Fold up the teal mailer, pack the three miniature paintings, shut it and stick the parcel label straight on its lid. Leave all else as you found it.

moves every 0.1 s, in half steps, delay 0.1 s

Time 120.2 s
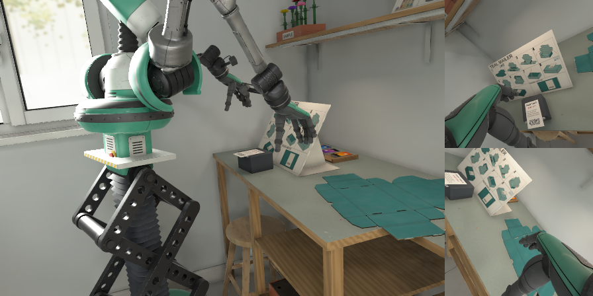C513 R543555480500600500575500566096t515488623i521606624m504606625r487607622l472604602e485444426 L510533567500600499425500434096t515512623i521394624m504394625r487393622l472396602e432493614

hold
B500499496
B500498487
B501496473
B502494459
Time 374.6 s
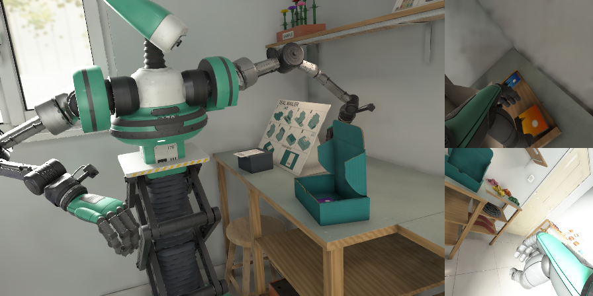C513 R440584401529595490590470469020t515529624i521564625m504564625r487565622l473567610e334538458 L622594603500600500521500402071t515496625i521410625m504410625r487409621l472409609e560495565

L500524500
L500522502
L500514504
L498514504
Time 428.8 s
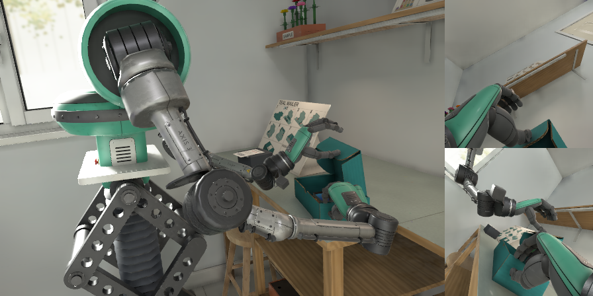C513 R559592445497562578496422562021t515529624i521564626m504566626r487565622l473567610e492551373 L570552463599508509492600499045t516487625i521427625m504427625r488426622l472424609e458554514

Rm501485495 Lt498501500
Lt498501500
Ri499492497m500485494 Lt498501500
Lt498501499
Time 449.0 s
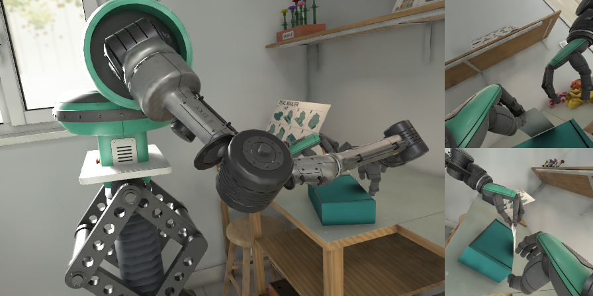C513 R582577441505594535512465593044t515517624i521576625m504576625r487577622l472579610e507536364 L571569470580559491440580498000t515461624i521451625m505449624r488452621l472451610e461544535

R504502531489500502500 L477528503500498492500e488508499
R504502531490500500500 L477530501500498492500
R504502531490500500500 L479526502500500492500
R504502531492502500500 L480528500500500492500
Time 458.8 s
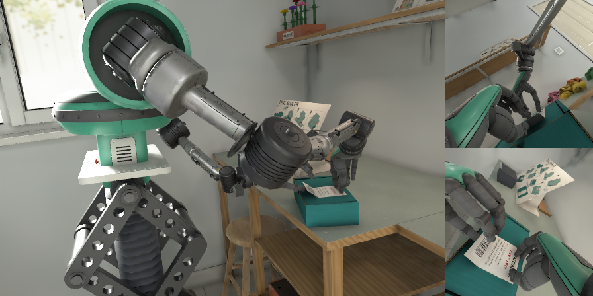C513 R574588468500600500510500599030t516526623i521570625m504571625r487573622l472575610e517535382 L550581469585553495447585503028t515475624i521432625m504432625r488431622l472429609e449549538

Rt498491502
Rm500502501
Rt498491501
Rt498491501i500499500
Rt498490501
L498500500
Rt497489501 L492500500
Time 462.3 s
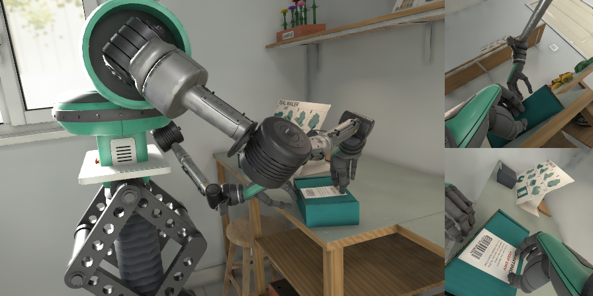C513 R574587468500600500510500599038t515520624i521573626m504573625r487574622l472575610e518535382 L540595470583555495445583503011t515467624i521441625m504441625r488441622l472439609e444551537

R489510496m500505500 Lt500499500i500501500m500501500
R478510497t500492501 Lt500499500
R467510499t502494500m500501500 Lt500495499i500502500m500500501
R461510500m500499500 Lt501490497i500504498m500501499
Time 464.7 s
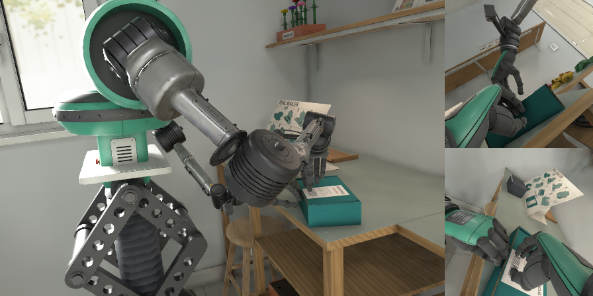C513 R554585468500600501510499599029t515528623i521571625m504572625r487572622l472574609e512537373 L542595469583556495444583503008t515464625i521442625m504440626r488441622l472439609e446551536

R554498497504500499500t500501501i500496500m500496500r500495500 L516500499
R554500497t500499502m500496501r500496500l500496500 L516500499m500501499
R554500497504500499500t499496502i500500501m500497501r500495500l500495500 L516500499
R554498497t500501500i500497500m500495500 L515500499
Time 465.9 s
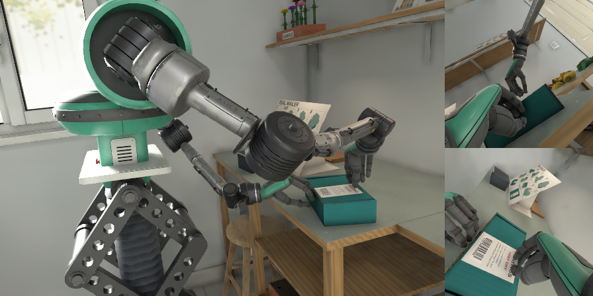C513 R584585466501600507509492599007t515536624i521559626m504558625r487558622l472560609e520533386 L551595469583556495444583503007t515464625i521442625m503442626r488441622l472439609e451551533

Lm501499500
Rt500498501m500501500
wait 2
R496498499 L498500500
R494496501
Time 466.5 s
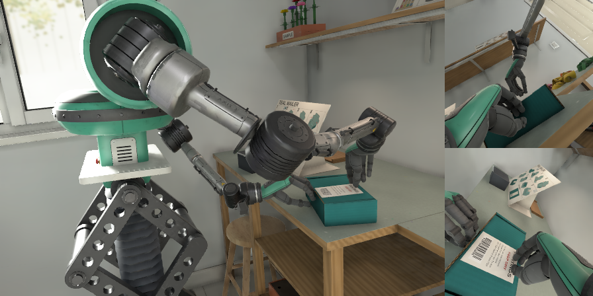C513 R584585466501600507510493599006t515536624i521558625m504558625r487558622l472560609e520533386 L551595469583556495444583503008t515464625i521442625m504442625r488441622l472439609e451551533

R494496501
hold
hold
hold
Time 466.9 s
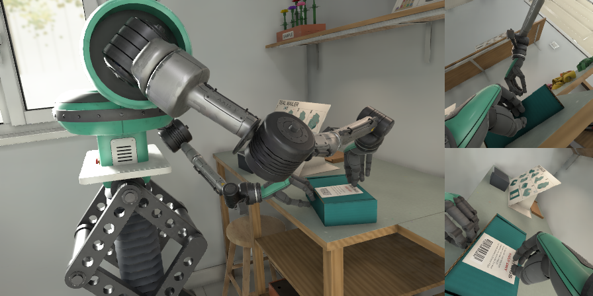C513 R583584467501600507510493599006t515536624i521558625m504558625r487558622l472560609e520533385 L551595469583556495444583503008t515464625i521442625m504441626r488441622l472439609e451551533

R505504503500498500500 L500498500500498500500
R511508506500494500500 L502498500500496500500
R511512506500494500500 L502500498500496500500
R505514503500496500500 L504500499500496500500
R502514502 L504500499500496500500
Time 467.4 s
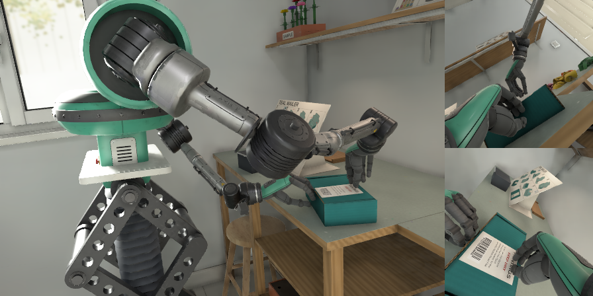C513 R585586467500600507507493600006t515536624i521558625m504558625r487558622l472560609e521533389 L552595469583556496444583502008t515464625i521442625m504441625r488441622l472439609e451551531

R498512502 L504500499500496500500
R484508499
R469510500
R461510500e488510469 L502500500
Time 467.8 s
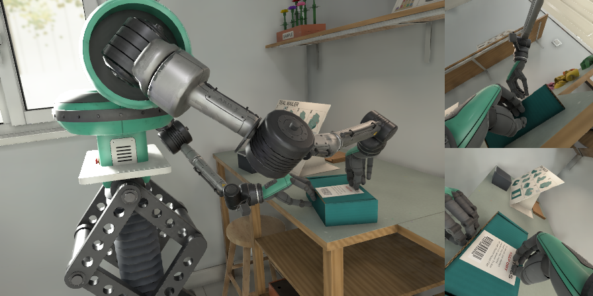C513 R584587468501600508506492600006t514537624i521558625m504558625r487558622l472560609e520533389 L552595469583556498444583501008t515464625i521442625m504442625r488441622l472439609e451552530

R457508499
R457508499t502498501 Lm499500500
R457508499t503497501
R457508501t503496501
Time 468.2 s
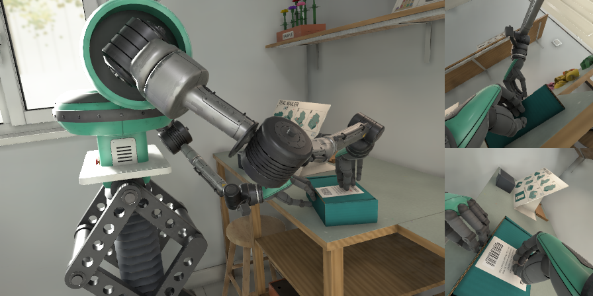C513 R575588468501600508506492600004t513538624i521558625m504558625r487558622l472560609e517536382 L552595469583556498444583501008t515464625i521442625m504442625r488441622l472439609e451552531

R455508499t504496501
R455508499
R457508499t504496501 Lm500499500
R457508499
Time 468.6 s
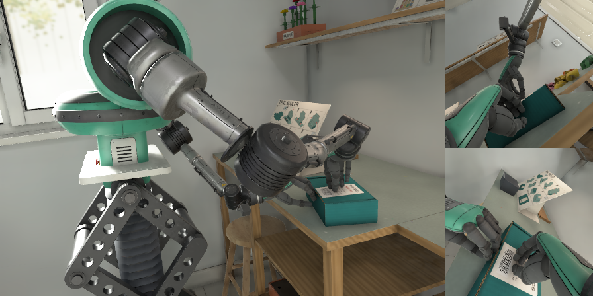C513 R568588468501600508506492600005t515538624i521558625m504558625r487558622l472560609e514537378 L552595469583556498444583501007t515464625i521442625m503442625r488441622l472439609e451552531

R459508500t504495502 Lm501499500
R471508500
R486508499
Lm500498501
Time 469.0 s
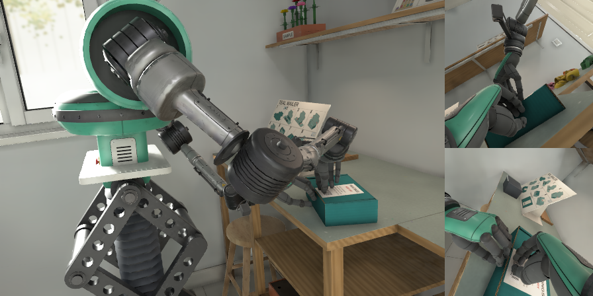C513 R562588468501600508506492599006t515537624i521558625m504558625r487558622l472560609e512538374 L552595469583556498444583501007t515464625i521442625m504442625r488441622l472439609e451552531

hold
R494508499498500502500
hold
Rt504495501
Lm500498501
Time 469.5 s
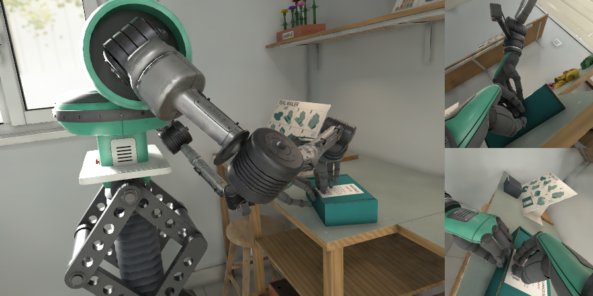C513 R561588468501600507506493600006t515537624i521558625m504558625r487558622l472560609e512538374 L552595469583556498444583501007t515464625i521442625m504442625r488441622l472439609e451552531

R496498497t504493501i500501500m500502500r500502500l500502500 L496498499t500501500i500499500m500496501r500499500l501499500
R498478498t504492501 L484494499
R501458486504500501500t503490501i500505500m500505500r500505500l500505500 L473492501t500502499i500498500m500496500r500498500l500498500
R499448467508500500500t498497499 L469492502t500502500m500500499
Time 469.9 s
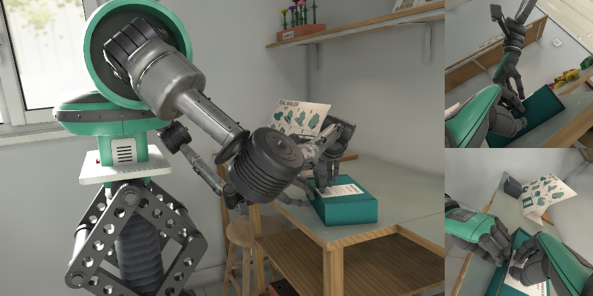C513 R561584468501600508506492600016t519529625i521560625m504560625r487561622l473563609e512537373 L549594469583556498444583501011t515465624i521441625m504438626r488440622l473438609e449552532

R494452441513500499500t497499499i500505500m500505500r500505500l500505500 L465488501t500505500i500495500m500498499r500496500l500496500
R492454423518498500500t497499499i500505500m500504500r500505500l500505500 L457480499m500498500
R490454410522498501500t498497500i500505500m500505500r500505500l500505500 L447468501t500506500i500495500m500495500r500495500l500495500e471492531
R489456406522500501500t499495500i500506500m500506500r500506500l500506500 L436458501t500506500i500494500m500494500r500494500l500494500e466490536
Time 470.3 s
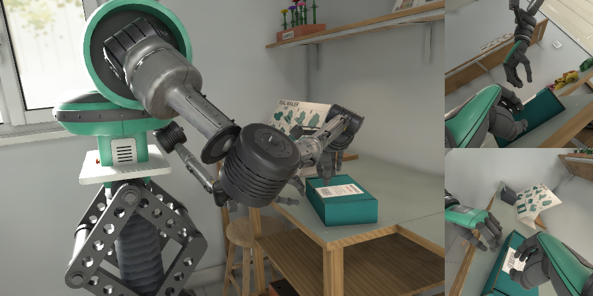C513 R560574454501598519505481598024t515527624i521566625m504566625r487567622l473569609e506532358 L541590469583556498444583501020t515471624i521436625m504436625r488435622l473433609e444551536

R489456406523500499500 L430450502500498500500e462488537
R489458406523498499500t500494500i500506500m500506500r500506500l500506500 L428450501t500508500i500492500m500492500r500492500l500492500
R493466427516498499500 L444460503
R496482462508500502500 L471480500
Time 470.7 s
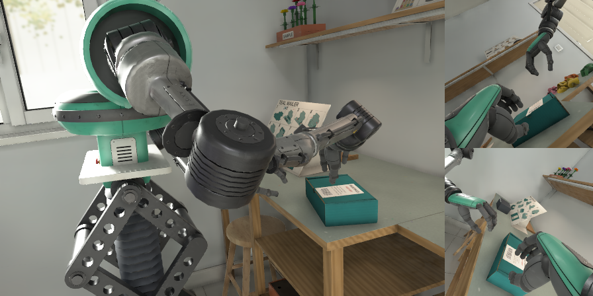C513 R558566437503594533505467594038t515521624i521573625m504573625r487574622l473576610e496524343 L528581469583556499444583501037t515479624i521427625m504427625r487427622l472424609e436549543

R500496490 L494494501
hold
R502500500
hold
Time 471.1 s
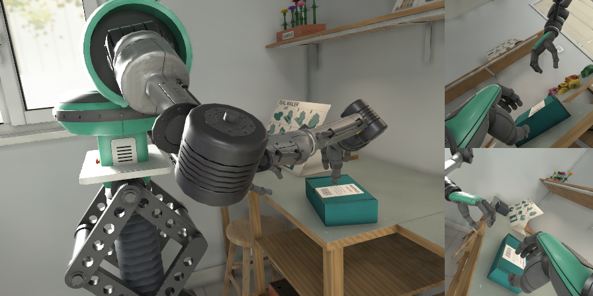C513 R558565436502594534506466594039t515520624i521574625m504574625r487575622l473577609e496523343 L527580469583556499444583501040t515480624i521426625m504425625r487425622l472423609e436549543

hold
hold
L500500500
hold
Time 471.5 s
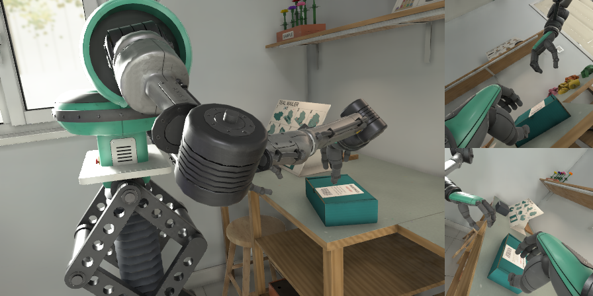C513 R558565436502594534506466594039t515520624i521574625m504574625r487575622l473577609e496523343 L527580469583556499444583501040t515480624i521426625m504425625r487425622l472423609e436549543

hold
hold
hold
hold
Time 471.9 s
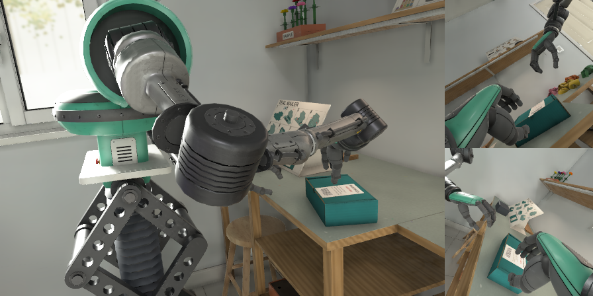C513 R558565436502594534506466594039t515520624i521574625m504574625r487575622l473577609e496523343 L527580469583556499444583501040t515480624i521426625m504425625r487425622l472423609e436549543

hold
hold
hold
hold
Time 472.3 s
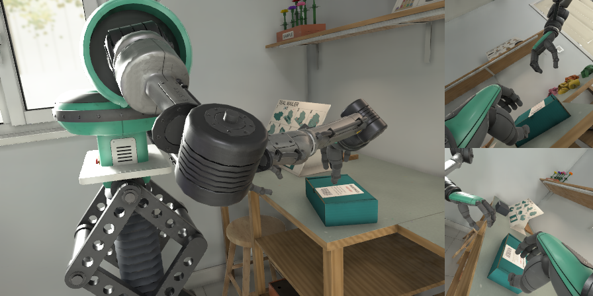C513 R558565436502594534506466594039t515520624i521574625m504574625r487575622l473577609e496523343 L527580469583556499444583501040t515480624i521426625m504425625r487425622l472423609e436549543

done
